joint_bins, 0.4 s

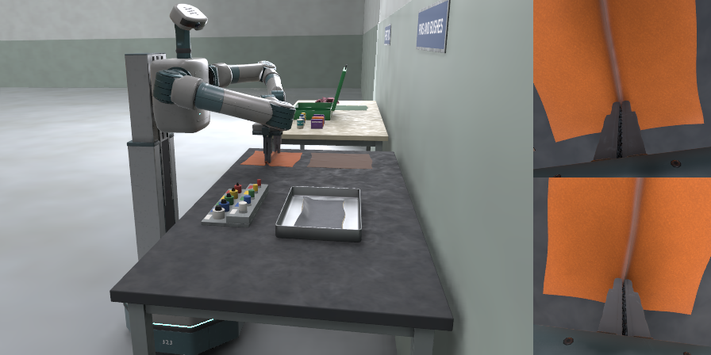R joints 76 0 -93 114 76 -93 27, 384 113 18, 0 0 -100, 100 -6 0, 2. L joints 96 65 -117 138 74 -73 -18, 397 314 18, 0 0 -100, -100 6 0, 2. Torso joints 663. Base. Camera 750 -1938 534, -17 95 -28, 98 17 -1

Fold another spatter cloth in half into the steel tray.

142 127 144 135 146 119 135 1 149 133 142 135 158 112 124 2 128 128 128 128
